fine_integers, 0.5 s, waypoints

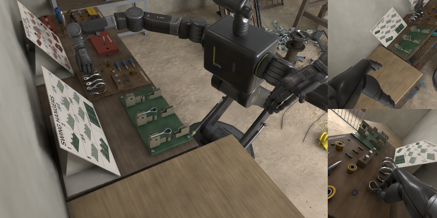R 545 -489 25, 3 11 -99, 26 96 12, 0, tips 15 36 125, 17 52 126, 6 43 68, -10 40 61, -21 40 55. L 326 365 311, 0 0 -100, -87 49 0, 96, tips 15 12 123, 21 -106 124, 4 -106 125, -13 -107 122, -28 -104 102. Base. Camera 999 546 861, -48 -52 -71, -75 67 2
54508,-48859,2517,4053,30960,1800,0,1512,3557,12462,1689,5169,12559,638,4345,6825,-960,4021,6067,-2080,3961,5539,32644,36537,31128,15856,-27100,-51,9600,1507,1201,12308,2107,-10567,12423,400,-10620,12530,-1252,-10690,12154,-2812,-10438,10221,0,0,0

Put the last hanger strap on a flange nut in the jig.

54476,-48629,5339,4050,30961,1810,10,1537,4470,12198,1756,4731,12366,632,4450,6485,-1050,4183,5703,-2117,4067,5279,32635,36491,31149,15858,-27102,-37,9600,1508,1199,12309,2107,-10565,12424,400,-10620,12530,-1252,-10689,12154,-2812,-10438,10221,-3,-5,-2
